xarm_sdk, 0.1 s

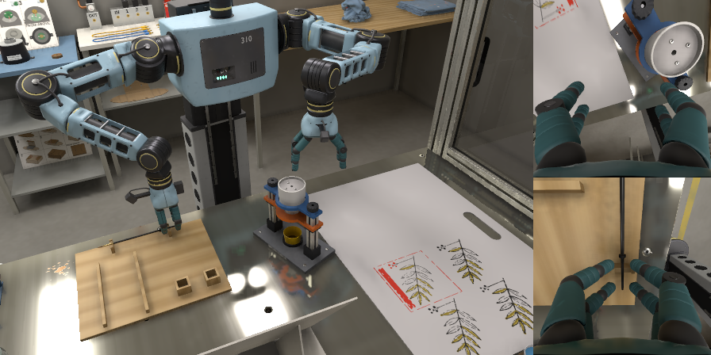R 302 -317 42, 0 0 -100, -99 12 0, 20, tips 19 -18 131, 19 18 131, -19 18 131, -19 -18 131. L 485 34 219, 0 0 -100, -47 -88 0, 100, tips 18 58 131, 19 -58 131, -19 -57 131, -19 58 131. Base. Camera 1208 -498 794, -72 39 -57, 49 87 -4
right.set_servo_cartesian([301.6, -317.1, 41.7, 179.9, -0.1, -96.9])
right.set_gripper_position(149)
right.move_thumb(18.5, -17.7, 130.9)
right.move_index(18.6, 18.1, 131.2)
right.move_middle(-18.6, 18.1, 131.2)
right.move_ring(-18.6, -17.5, 131.1)
left.set_servo_cartesian([484.7, 33.6, 218.9, -179.9, -0.1, -27.9])
left.set_gripper_position(762)
left.move_thumb(18.4, 58.3, 131.3)
left.move_index(18.6, -58.0, 131.2)
left.move_middle(-18.6, -57.4, 131.4)
left.move_ring(-18.6, 57.7, 131.3)
base.move(0.0, 0.0, 0.0)

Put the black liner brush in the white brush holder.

right.set_servo_cartesian([300.9, -317.1, 33.6, 180.0, 0.2, -96.9])
right.set_gripper_position(147)
right.move_thumb(18.5, -18.6, 131.3)
right.move_index(18.6, 18.2, 131.2)
right.move_middle(-18.6, 17.3, 131.2)
right.move_ring(-18.6, -17.3, 131.1)
left.set_servo_cartesian([484.6, 33.5, 218.9, -179.9, -0.1, -27.9])
left.set_gripper_position(765)
left.move_thumb(18.4, 58.4, 131.3)
left.move_index(18.6, -58.3, 131.1)
left.move_middle(-18.6, -57.8, 131.3)
left.move_ring(-18.6, 58.0, 131.2)
base.move(0.2, 0.0, 0.0)
